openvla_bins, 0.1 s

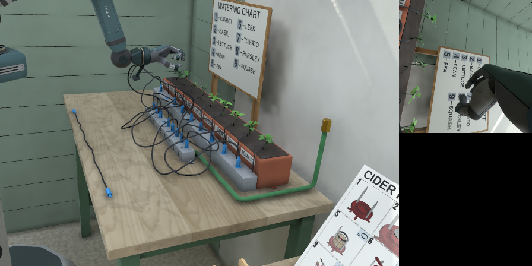R -59 -266 1456, 92 40 3, 31 -76 56, 10, tips 17 29 106, 18 65 108, 6 43 74. Base. Camera 1427, 6 -92 -39

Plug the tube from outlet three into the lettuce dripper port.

127 124 126 120 136 112 26 128 128 128 128 128 128 128 128 128 128 128 128
